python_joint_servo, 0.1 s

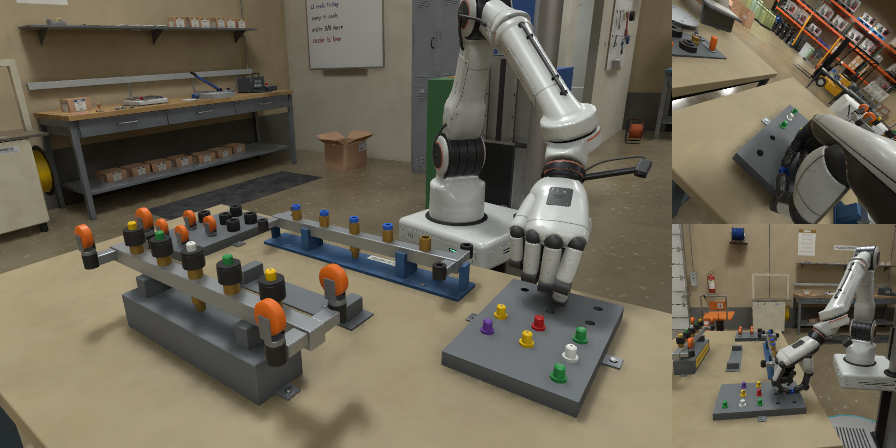R joints -62 11 115 -64 35 73, 411 488 20, 8 3 -100, 92 39 8, 3, tips 25 47 153, 26 81 156, 9 61 102, -14 57 91, -30 56 82. Torso joints 403. Base. Camera 1085 815 402, -56 -76 -33, -79 61 -5
arm.servo_j([-1.080, 0.199, 2.011, -1.123, 0.615, 1.276])
arm.gripper.move(0.003)
arm.move_thumb(0.025, 0.047, 0.153)
arm.move_index(0.026, 0.081, 0.156)
arm.move_middle(0.009, 0.061, 0.102)
arm.move_ring(-0.014, 0.057, 0.091)
arm.move_little(-0.030, 0.056, 0.082)
torso.move(0.403)
base.move(0.000, 0.000, 0.000)

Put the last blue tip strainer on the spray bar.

arm.servo_j([-1.080, 0.194, 2.009, -1.117, 0.620, 1.264])
arm.gripper.move(0.000)
arm.move_thumb(0.026, 0.055, 0.151)
arm.move_index(0.028, 0.073, 0.153)
arm.move_middle(0.009, 0.061, 0.097)
arm.move_ring(-0.014, 0.057, 0.087)
arm.move_little(-0.029, 0.057, 0.078)
